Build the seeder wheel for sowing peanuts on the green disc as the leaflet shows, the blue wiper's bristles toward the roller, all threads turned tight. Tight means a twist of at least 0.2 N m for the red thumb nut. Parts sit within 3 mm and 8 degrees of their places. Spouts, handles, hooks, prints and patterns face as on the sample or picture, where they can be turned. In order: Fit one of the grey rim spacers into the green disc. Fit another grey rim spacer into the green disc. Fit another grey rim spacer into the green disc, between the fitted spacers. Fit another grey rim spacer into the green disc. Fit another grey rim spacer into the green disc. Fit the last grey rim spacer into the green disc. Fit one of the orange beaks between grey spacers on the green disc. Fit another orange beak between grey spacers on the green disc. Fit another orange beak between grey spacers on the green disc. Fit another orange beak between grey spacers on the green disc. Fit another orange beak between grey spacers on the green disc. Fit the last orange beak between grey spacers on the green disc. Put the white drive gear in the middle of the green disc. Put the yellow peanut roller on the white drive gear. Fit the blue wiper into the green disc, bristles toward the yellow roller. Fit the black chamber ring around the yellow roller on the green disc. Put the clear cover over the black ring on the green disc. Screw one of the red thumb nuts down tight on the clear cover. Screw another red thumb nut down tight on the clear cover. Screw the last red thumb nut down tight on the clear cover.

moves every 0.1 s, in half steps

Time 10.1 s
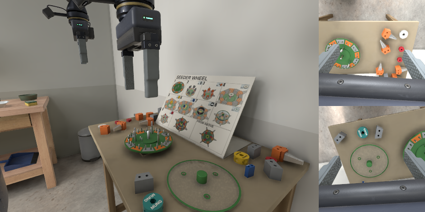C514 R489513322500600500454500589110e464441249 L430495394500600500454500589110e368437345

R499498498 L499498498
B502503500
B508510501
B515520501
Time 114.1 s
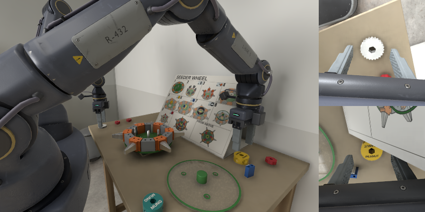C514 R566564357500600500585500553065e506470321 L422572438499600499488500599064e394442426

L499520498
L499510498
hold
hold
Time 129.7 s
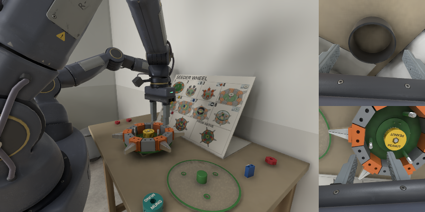C514 R503549376500600500427500568051e486447313 L515563481511599494548501588110e441488447

R610494436500444500500
R611500433500442500493
R609506434500440500500
R607512434499440498500 L497498499
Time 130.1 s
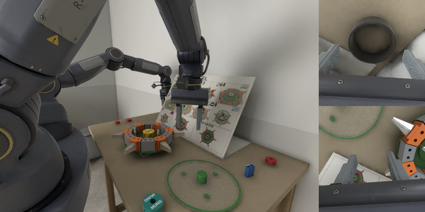C514 R526549362499600500405499531051e494451302 L515563481511599494548501588110e441488447

R608526436499442498500
R609536434499440498500
R609544434500440500500e555558468
R604544437500442500500e553564470
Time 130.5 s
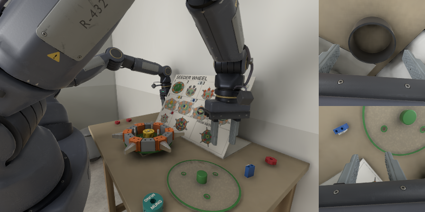C514 R549557348499600500401499488044e504461295 L515563481511599494548501588110e441487447

R588540447499452498500
R568530457501462497500
R542516474501474497500
R523508486499486498500
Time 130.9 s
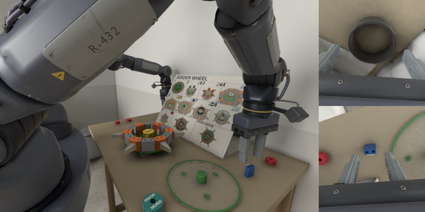C514 R562563339500600500407500464044e510470291 L515563480511599494548501588110e441487447

hold
hold
R497498499
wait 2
R498500501
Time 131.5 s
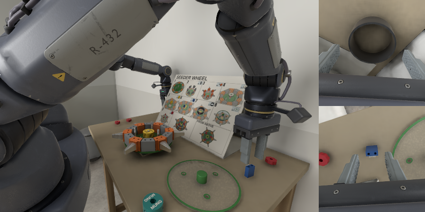C514 R563564339500600500407500464044e511471291 L515563481511599494548501588110e441487447

R498506501
R497518499
R497528499
R499534498
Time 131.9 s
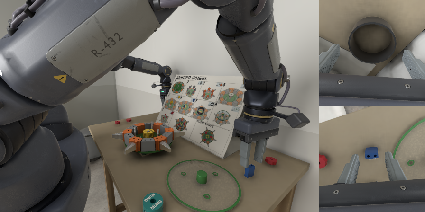C514 R563567339500600500407500464044e512472291 L515563481511599494548501588110e441487447

R499532498
R499522498
R497512499
hold
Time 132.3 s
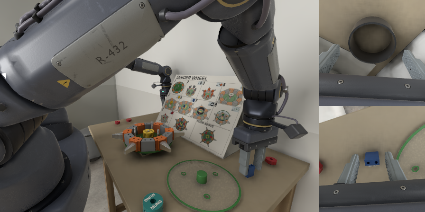C514 R563572339500600500407500464044e513475292 L515563481511599494548501588110e441487447

hold
R498498501500500500460
R498498501500500500460
R498498501500500500460
R499498498
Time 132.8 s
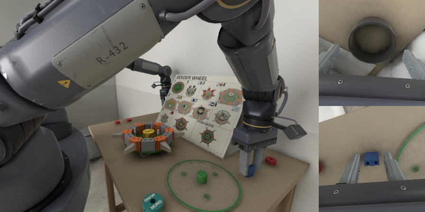C514 R563573339500600500407500464033e513475292 L515563481511599494548501588110e441487447

R499498498500500500460
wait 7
R498498501
hold
hold
R497498499
hold
R497496499
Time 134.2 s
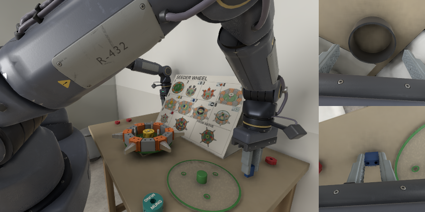C514 R563572339500600500407500464023e513475292 L515563481511599494548501588110e441487447

R497490499
R494478502502502499500
R480456509502510499500
R463434516500518500500
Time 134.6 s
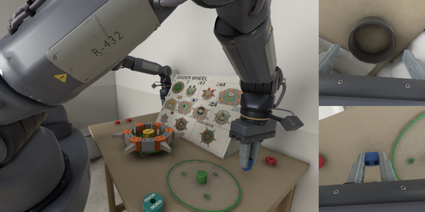C514 R560566341500600500405500468023e511471291 L515563481511599494548501588110e441487447

R436422529498528501500
R412420541500540500500
R398424547500548500500
R388428551501552502500
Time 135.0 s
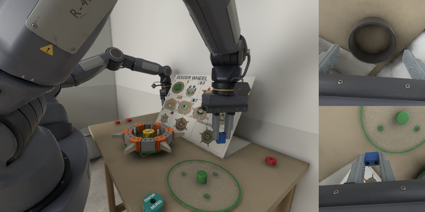C514 R541549350501600500400501498023e500457293 L515563481511599494548501588110e441487447

R388452551501552502500
R388474551501554502500
R385490554501556502500e469476529
R385496554501556502500e472482532
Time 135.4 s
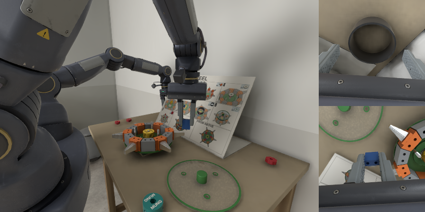C514 R518545362500600500407500537023e491448298 L515563481511599494548501588110e441488447

R388500551500554500500e472482538
R388500551500554500500
R386508551501554502500
R390520550501552502500
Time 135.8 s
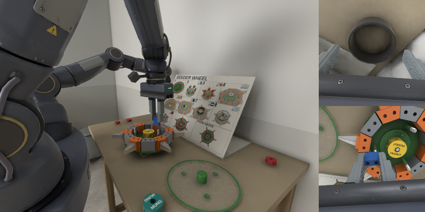C514 R494546373500600500429500570023e484445307 L515563481511599494548501588110e441488447

R410536541500544500500
R430544531500534500500
R457536518502522499500
R479520507503512501500
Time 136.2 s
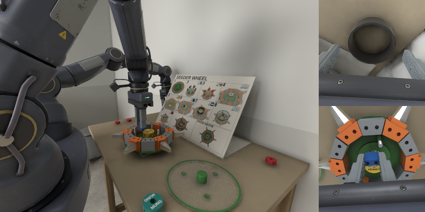C514 R482554380500600499445501584023e481445319 L515563481511599494548501588110e441488447

R492508501
hold
hold
hold
R499502498
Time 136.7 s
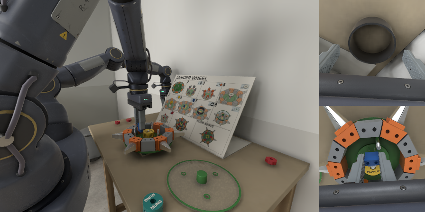C514 R481555380500600500447500584023e481446320 L515563481511599494548501588110e441488447

R499506498
R499512498
R499516498
R499520498 L499500496
